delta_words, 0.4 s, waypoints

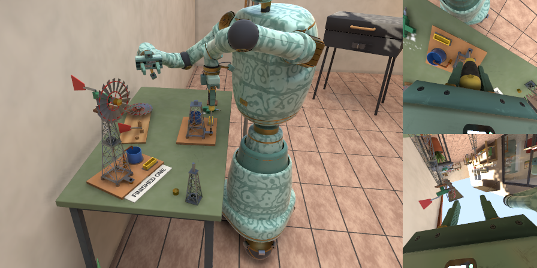R -198 422 1200, 25 7 -97, 97 0 25, 46. L 45 549 1197, 1 100 0, 13 0 -99, 33. Base. Camera 729, 0 51 86, 100 0 0

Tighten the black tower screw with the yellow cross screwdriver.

R right 0 L left 2 down 6 away 1 ccw 30 close 10 B500500500
